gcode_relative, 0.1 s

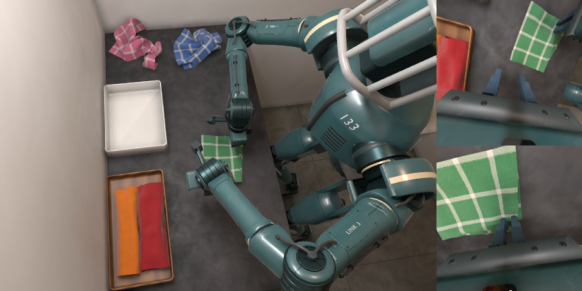R 319 -102 17, -1 0 -100, -4 -100 0, 11. L 444 64 124, 1 -24 -97, -100 -3 0, 34. Camera 511 372 1063, -12 -40 -91, -99 15 6

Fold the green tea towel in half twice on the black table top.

T1 G91 G1 X-0.1 Y0.0 Z0.0 A-0.1 B-0.2 C0.0 S7.9
